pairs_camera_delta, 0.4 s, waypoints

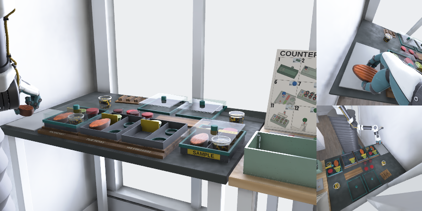R -498 13 1297, -19 88 43, 64 -22 74, 42, tips 15 18 124, 24 76 125, 6 75 125, -10 41 61, -22 40 55. Base. Camera 439, -2 -96 -28

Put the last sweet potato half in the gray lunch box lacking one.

position x=+39 y=-53 z=-26 rotation rx=+0.4 ry=+17.0 rz=+4.7 grip=-16 thumb thumb_x=+0 thumb_y=+3 thumb_z=+0 index index_x=+0 index_y=-3 index_z=+0 middle middle_x=+0 middle_y=-2 middle_z=+0 ring ring_x=+0 ring_y=+1 ring_z=+1 little little_x=+0 little_y=+0 little_z=+0 | base forward=+0 left=+0 turn_left=+0.0
